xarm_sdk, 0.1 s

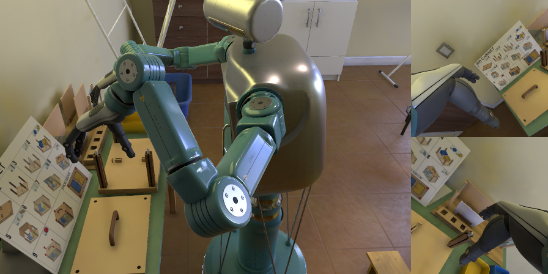R 575 -232 941, 1 1 -100, 100 -1 1, 96, tips 15 -12 123, 24 105 124, 6 105 125. L 449 347 1139, 0 0 -100, -100 0 0, 96, tips 15 12 123, 21 -106 124, 4 -106 125. Base. Camera 246 951 1597, -2 -82 -57, -100 3 -1
right.set_servo_cartesian([575.2, -231.6, 940.6, 179.7, -0.9, 89.5])
right.set_gripper_position(850)
right.move_thumb(15.4, -12.2, 123.0)
right.move_index(23.7, 105.3, 124.4)
right.move_middle(6.2, 105.0, 125.3)
left.set_servo_cartesian([449.2, 346.7, 1139.4, -180.0, -0.1, -90.0])
left.set_gripper_position(850)
left.move_thumb(15.1, 12.0, 123.1)
left.move_index(21.2, -105.7, 124.2)
left.move_middle(4.1, -106.2, 125.3)
base.move(0.0, 0.0, 0.0)

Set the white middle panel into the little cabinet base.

right.set_servo_cartesian([579.4, -229.2, 938.6, 179.7, -0.8, 89.5])
right.set_gripper_position(788)
right.move_thumb(15.4, -4.2, 124.0)
right.move_index(23.7, 95.7, 125.5)
right.move_middle(6.3, 95.3, 125.2)
base.move(0.0, -0.2, 0.0)
